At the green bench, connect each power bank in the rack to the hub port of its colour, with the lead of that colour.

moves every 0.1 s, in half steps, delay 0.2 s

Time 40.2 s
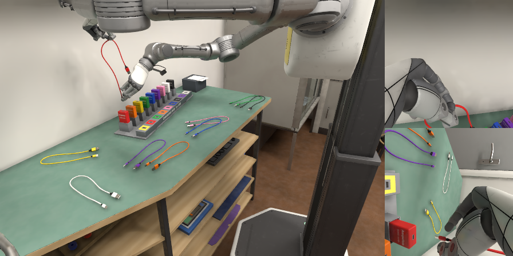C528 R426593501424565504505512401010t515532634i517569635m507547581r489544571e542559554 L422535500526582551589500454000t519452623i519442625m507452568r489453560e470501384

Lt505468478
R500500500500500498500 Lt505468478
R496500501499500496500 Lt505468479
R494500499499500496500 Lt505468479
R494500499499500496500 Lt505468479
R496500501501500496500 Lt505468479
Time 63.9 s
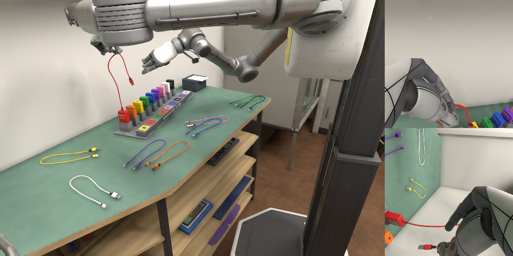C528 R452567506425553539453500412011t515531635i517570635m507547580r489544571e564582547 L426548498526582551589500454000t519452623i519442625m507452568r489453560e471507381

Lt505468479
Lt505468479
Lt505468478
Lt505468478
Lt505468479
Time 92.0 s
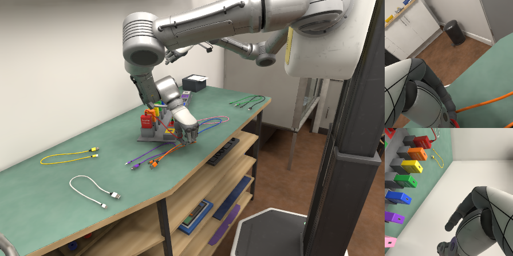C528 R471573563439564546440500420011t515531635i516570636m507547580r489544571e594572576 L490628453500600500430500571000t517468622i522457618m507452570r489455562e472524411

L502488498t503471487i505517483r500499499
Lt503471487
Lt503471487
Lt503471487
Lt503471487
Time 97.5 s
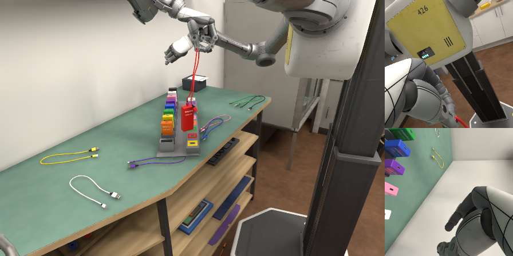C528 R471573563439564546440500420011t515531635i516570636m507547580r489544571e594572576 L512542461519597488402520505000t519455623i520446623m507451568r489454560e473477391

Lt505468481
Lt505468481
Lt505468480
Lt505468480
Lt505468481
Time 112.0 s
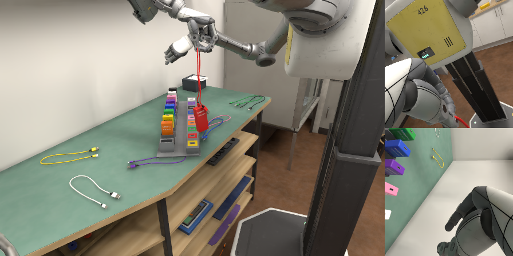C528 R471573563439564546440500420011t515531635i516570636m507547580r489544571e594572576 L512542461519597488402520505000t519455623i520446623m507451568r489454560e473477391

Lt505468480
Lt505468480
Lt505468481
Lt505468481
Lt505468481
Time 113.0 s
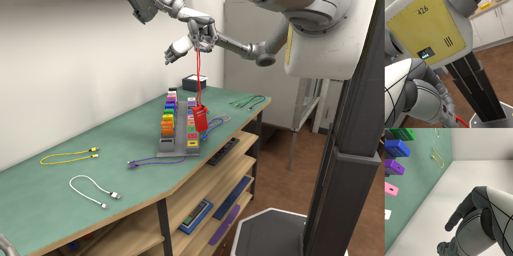C528 R471573563439564546440500420011t515531635i516570636m507547580r489544571e594572576 L512542461519597488402520505000t519455623i520446623m507451568r489454560e473477391

R507500479500496500500 L495498497500502500500t505468481
R509502470500494500500 L493496495t505468481
R513504457500490500500 L489496496500502502500t505468480
R515504445500488500500 L483496497500504502500t505468480
R518506436500486500500 L481496495500506500500t505468481
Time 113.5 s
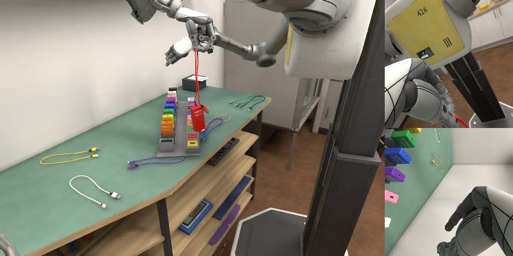C528 R472574558437564544443500418011t515531635i516570636m507547580r489544571e594573576 L510542461519597488402520506000t519455623i520446623m507451568r489454560e473477391

R519506428500484500500 L477496494500506500500t505468481
R520508424500482500500 L473494494500506500500t505468481
R522508421500482500500e495518481 L470494493500508502500t505468480
R522508421500484500500 L468494493498508502500t505468480
R522508421498484500500 L465494494498508500500t505468481
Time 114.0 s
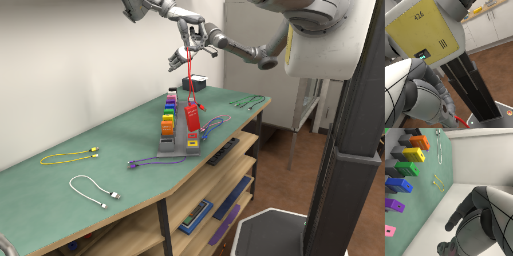C528 R476576541432564536454500411011t515531635i516570636m507547580r489544571e595576573 L504541460519597488403521511000t519455623i520446623m507451568r489454560e473478391

R522508423498482500500 L461494494500508500500t505468481
R520510424500482500500 L460494492500510502500t505468481
R520510422500482500500 L462494492500510502500t505468480
R522508421500482500500 L466494493500508502500t505468480
R522508423500482500500 L471494495500508502500t505468481
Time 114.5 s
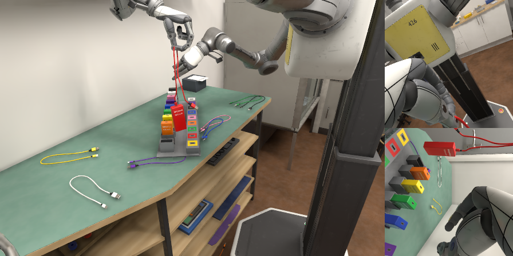C528 R481579519427564525468500405011t515531635i516570636m507547580r489544571e594581568 L493540458518597486404521519000t519455623i520446623m507451568r489454560e473479393

R522508423498482498500e483516472 L473494494498508502500t505468481
R522508423498482498500e481516471 L475494496498506502500t505468481
R520508422500482500500 L479494495500504502500t505468480
R518508426500484500500 L483496495500504500500t505468480
R518508434500486500500 L487496496500504500500t505468481
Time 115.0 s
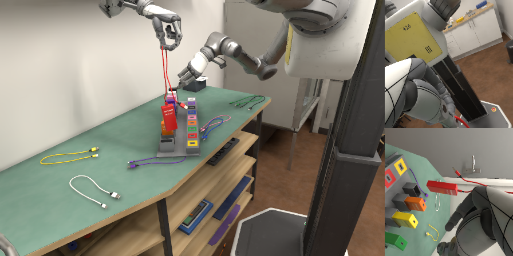C528 R486582497424564512484500401011t515531635i516570636m507547580r489544571e590585561 L484539457517597485405520526000t519455623i520446623m507451568r489454560e472479396

R517506443500486500500 L491496497t505468481
R515504453498488500500 L494496499498502502500t505468481
R512502464498492500500 Lt505468480
R508502474500494500500 L500498500t505468480
R506502485 Lt505468481
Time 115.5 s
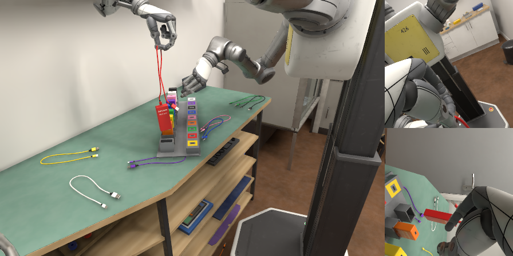C528 R490584480423564502498500400011t515531635i516570636m507547580r489544571e586588555 L480538456516597484406520528000t519455623i520446623m507451568r489454560e472479397

R503500493 Lt505468481
L504498499t505468481
Lt505468480
Lt505468480
Lt505468481
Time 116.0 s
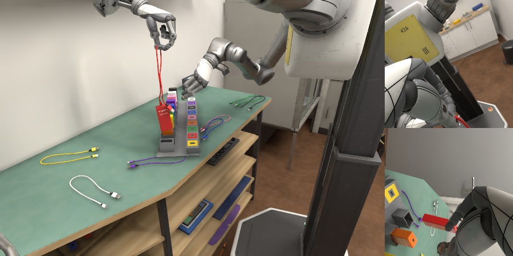C528 R491585476423564500500500400011t515531635i516570636m507547580r489544571e584589553 L480538456516597484406520528000t519455623i520446623m507451568r489454560e472479397

Lt505468481
R502498502 L504496499t505468481
Lt505468480
Lt505468480
Lt505468481
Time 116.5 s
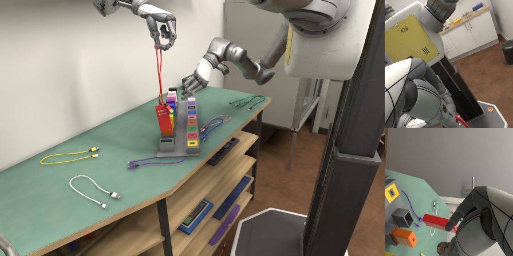C528 R491585476423564500500500400011t515531635i516570636m507547580r489544571e585589553 L480538456516597484406520528000t519455623i520446623m507451568r489454560e472479397

Lt505468481
Lt505468481
Lt505468480
Lt505468480
Lt505468481
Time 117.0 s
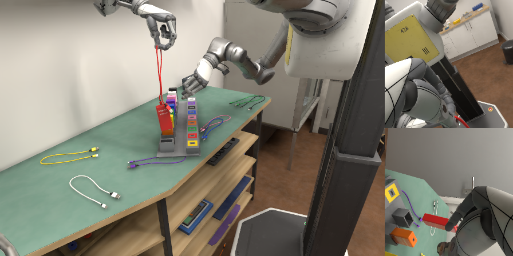C528 R491585476423564500500500400011t515531635i516570636m507547580r489544571e585589553 L480538457516597484406520528000t519455623i520446623m507451568r489454560e472479397

Lt505468481
Lt505468481
Lt505468480
Lt505468480
Lt505468481
Lt505468481
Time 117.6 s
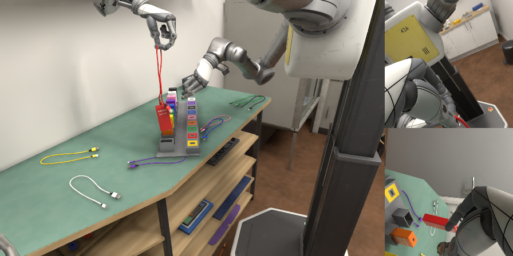C528 R491585476423564500500500400011t515531635i516570636m507547580r489544571e585589553 L480538457516597484406520528000t519455623i520446623m507451568r489454560e472479397

Lt505468481
Lt505468481
Lt505468480
Lt505468480
Lt505468481
Lt505468481
Lt505468481
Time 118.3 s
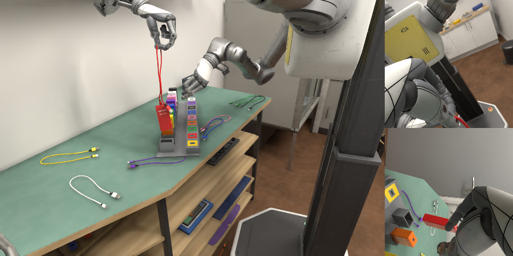C528 R491585476423564500500500400011t515531635i516570636m507547580r489544571e585589553 L480538457516597484406520528000t519455623i520446623m507451568r489454560e472479397

Lt505468480
Lt505468480
Lt505468481
Lt505468481
Lt505468481
Lt505468481
Lt505468480
Lt505468480
Lt505468481
Lt505468481
Lt505468481
Lt505468481
Lt505468480
Lt505468480
Lt505468481
Lt505468481
Lt505468481
Lt505468481
Lt505468480
Lt505468480
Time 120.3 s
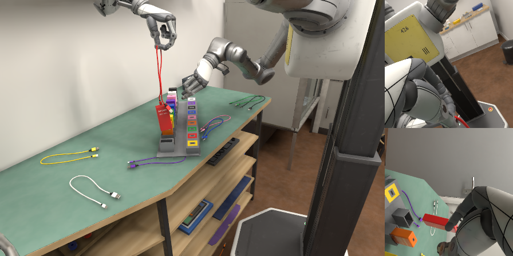C528 R491585476423564500500500400011t515531635i516570636m507547580r489544571e585589553 L480538457516597484406520528000t519455623i520446623m507451568r489454560e472479397

Lt505468481
Lt505468481
Lt505468481
Lt505468481
Lt505468480
Lt505468480
Lt505468481
Lt505468481
Lt505468481
Lt505468481
Lt505468480
Lt505468480
Lt505468481
Lt505468481
Lt505468481
Lt505468481
Lt505468480
L502498500500502500500t505468480
L502500500t505468481
L504502499500504500500t505468481
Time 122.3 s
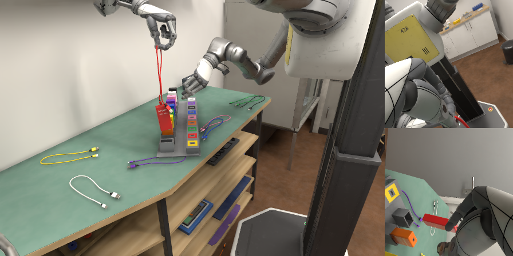C528 R491585476423564500500500400011t515531635i516570636m507547580r489544571e585589553 L480538457516597484406520528000t519455623i520446623m507451568r489454560e472479397

L504504499t505468481
L504506499500506502500t505468481
L504506499500508502500t505468480
L504506499500508500500t505468480
L504510497500510500500t505468481
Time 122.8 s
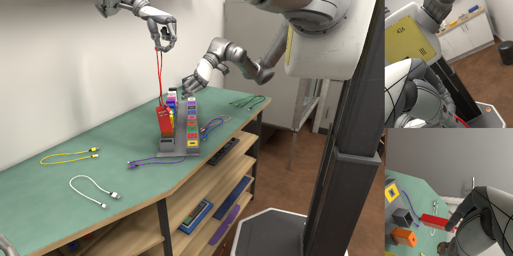C528 R491585476423564500500500400011t515531635i516570636m507547580r489544571e585589553 L480540457515597483408520533000t519455623i520446623m507451568r489454560e472480398

L502512498500512500500t505468481
L502512500500512500500t505468481e501502516
L504514499500512502500t505468481e501498518
L506514499500512502500t505468480e501498518
L504514499500512500500t505468480e503492520
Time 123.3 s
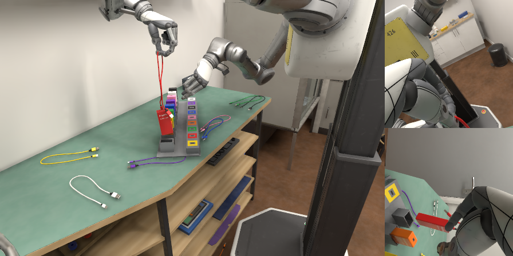C528 R491585476423564500500500400011t515531635i516570636m507547580r489544571e585589553 L480544456514597482412520542000t519455623i520446623m507451568r489454560e472481401

L502512498500512500500t505468481e503492520
L504508499500510502500t505468481e502496514
L504508499500508502500t505468481
L502506498500506500500t505468480
L502504498500506500500t505468480
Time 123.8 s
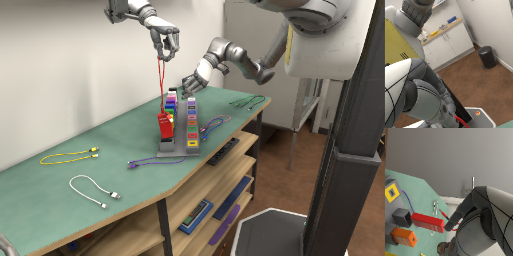C528 R491585476423564500500500400011t515531635i516570636m507547580r489544571e585588553 L480547456511597481416520551000t519455623i520446623m507451568r489454560e473479405

L504504497t505468481
L504502499500504500500t505468481
Lt505468481
Lt505468481
Lt505468480
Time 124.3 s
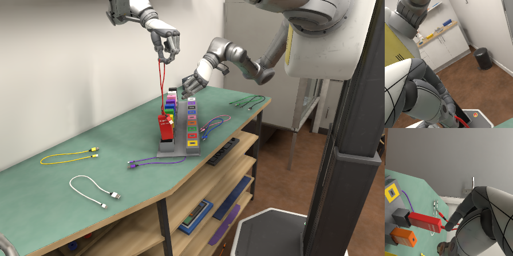C528 R491585476423564500500500400011t515531635i516570636m507547580r489544571e585588553 L480549456511597480419520555000t519455623i520446623m507451568r489454560e473480406

Lt505468480
Lt505468481
Lt505468481
Lt505468481
Lt505468481
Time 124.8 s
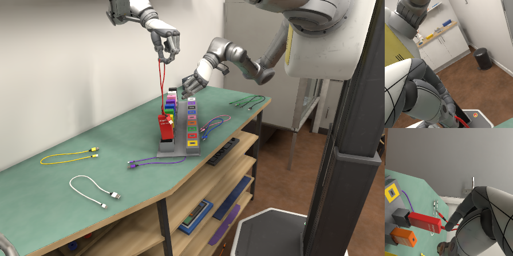C528 R491585476423564500500500400011t515531635i516570636m507547580r489544571e585588553 L480549456511597480419520555000t519455623i520446623m507451568r489454560e473480406

Lt505468480
Lt505468480
Lt505468481
Lt505468481
Lt505468481
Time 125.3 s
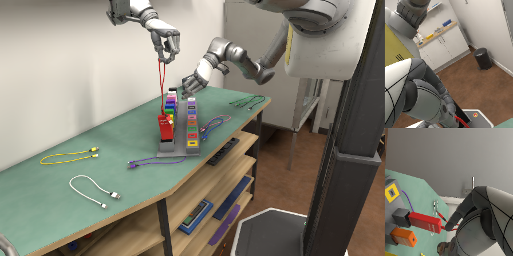C528 R491585476423564500500500400011t515531635i516570636m507547580r489544571e585588553 L480549456511597480419520555000t519455623i520446623m507451568r489454560e473480406

Lt505468481
Lt505468480
Lt505468480
Lt505468481
Lt505468481
Lt505468481
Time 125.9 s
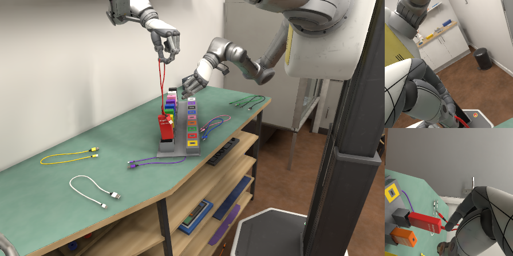C528 R491585476423564500500500400011t515531635i516570636m507547580r489544571e585588553 L480549456511597480419520555000t519455623i520446623m507451568r489454560e473480406

Lt505468481
Lt505468480
Lt505468480
Lt505468481
Lt505468481
Lt505468481
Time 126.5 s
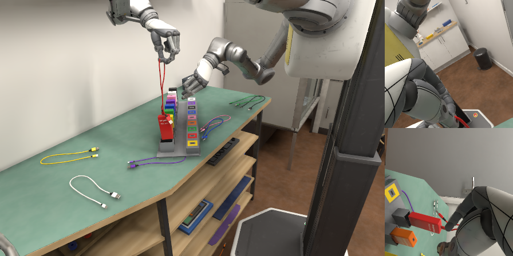C528 R491585476423564500500500400011t515531635i516570636m507547580r489544571e585588553 L480549456511597480419520555000t519455623i520446623m507451568r489454560e473480406

Lt505468481
Lt505468480
Lt505468480
Lt505468481
Lt505468481
Lt505468481
Lt505468481
Lt505468480
L502500498500502502500t505468480e501498506
Lt505468481e504490510
L502502500500502500500t505468481e504488513
L502502500500502500500t505468481e504490512
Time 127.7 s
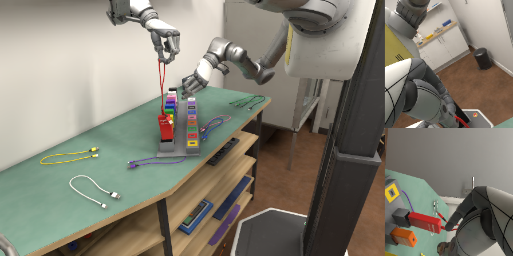C528 R491585476423564500500500400011t515531635i516570636m507547580r489544571e585588553 L480549456510597480419520555000t519455623i520446623m507451568r489454560e473480406

L502504500500502500500t505468481
L502506498500502500500t505468480
L502506498t505468480
L502506498502502502500t505468481
L502508498t505468481
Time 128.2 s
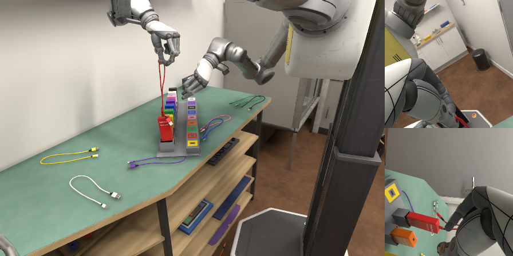C528 R491585476423564500500500400011t515531635i516570636m507547580r489544571e585588553 L480551456510597479420520557000t519455623i520446623m507451568r489454560e473478408

L502508500t505468481
L502508500t505468481
L502506500t505468480
L502506500t505468480
L504504497t505468481
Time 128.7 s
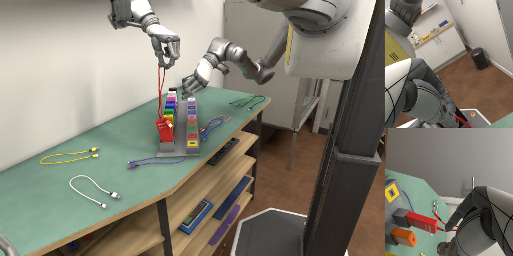C528 R491585476423564500500500400011t515531635i516570636m507547580r489544571e585588553 L480553456510598480421520558000t519455623i520446623m507451568r489454560e473479408

L504502497t505468481
Lt505468481
L502500500t505468481
Lt505468480
Lt505468480
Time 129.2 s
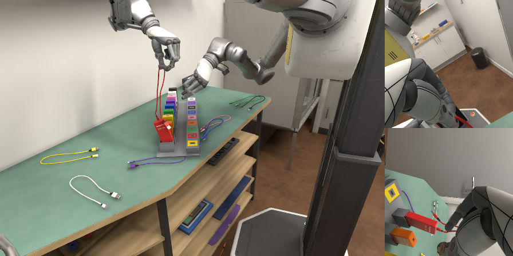C528 R491585476423564500500500400011t515531635i516570636m507547580r489544571e585588553 L480555456510598480421519558000t519455623i520446623m507451568r489454560e473480408

Lt505468481
Lt505468481
Lt505468481
Lt505468481
Lt505468480
Lt505468480
